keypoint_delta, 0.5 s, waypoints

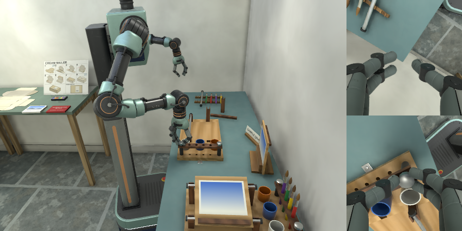R -2 668 942, 0 100 0, -86 0 51, 15, tips 0 -15 143, 12 15 145, -12 18 146. L 25 574 1699, 14 99 6, -92 15 -36, 22, tips 0 20 146, 12 -19 147, -12 -19 146. Base. Camera 767, -3 48 88, 100 6 0

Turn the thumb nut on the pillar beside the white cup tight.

R498499500471501498533501503t500518492i500485495m500481493 L500500500505500502496501499t500500500i500500500m500500500 B500500500
